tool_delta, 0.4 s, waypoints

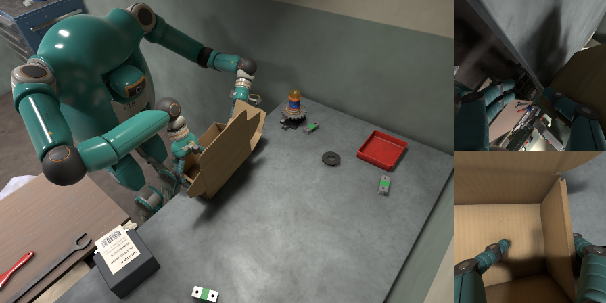R -168 728 595, 23 93 -29, -71 -4 -70, 75, tips 0 -42 144, 12 49 146, -12 50 146. L -50 729 811, -27 57 -77, 21 -75 -63, 46, tips 0 30 145, 12 -33 147, -12 -33 147. Base. Camera 1614, -7 72 69, 99 10 0

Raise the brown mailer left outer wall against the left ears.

R503501501501499500497t500499502i500493501m500493501 L502502502501500501517t500518502i500501500m500501500 B500499499
